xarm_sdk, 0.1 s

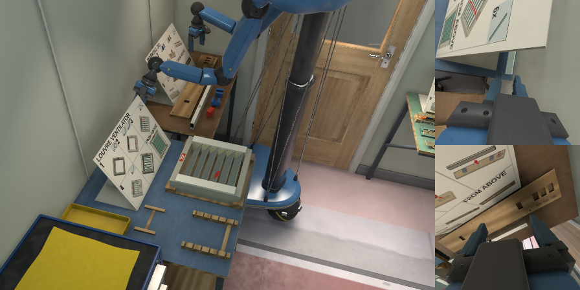R 538 -7 182, 0 0 -100, 0 -100 0, 94. L 439 593 154, 7 59 -81, 88 34 33, 27. Base. Camera -608 1547 1292, 37 -61 -70, -82 -57 6
right.set_servo_cartesian([538.3, -7.2, 182.0, 180.0, 0.0, 0.0])
right.set_gripper_position(850)
left.set_servo_cartesian([439.0, 592.7, 154.2, 157.8, -29.4, 122.5])
left.set_gripper_position(248)
base.move(0.0, 0.0, 0.0)

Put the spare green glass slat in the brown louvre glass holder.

right.set_servo_cartesian([538.0, -7.3, 182.2, 180.0, 0.0, 0.0])
left.set_servo_cartesian([450.7, 624.0, 122.7, 155.6, -28.9, 123.6])
left.set_gripper_position(221)
base.move(-0.1, -0.1, 0.0)
